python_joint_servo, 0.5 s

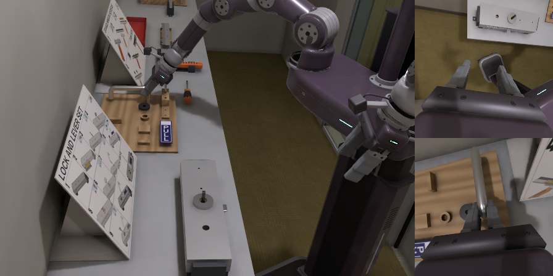R joints 66 67 33 45 76 23 70, 369 -685 68, 53 -25 -81, -43 -90 0, 18. L joints 29 -9 26 119 30 45 99, 347 251 380, 22 -28 -93, -52 -84 13, 60. Torso joints 886. Base. Camera 971 681 879, -46 -69 -56, -86 50 8
right.servo_j([1.160, 1.178, 0.579, 0.786, 1.332, 0.403, 1.215])
right.gripper.move(0.018)
left.servo_j([0.497, -0.152, 0.446, 2.071, 0.523, 0.788, 1.734])
left.gripper.move(0.060)
torso.move(0.886)
base.move(0.000, 0.000, 0.000)

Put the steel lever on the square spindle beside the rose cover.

right.servo_j([1.086, 0.670, 0.796, 1.162, 1.391, 0.315, 1.198])
right.gripper.move(0.000)
left.servo_j([0.501, -0.149, 0.447, 2.069, 0.525, 0.788, 1.729])
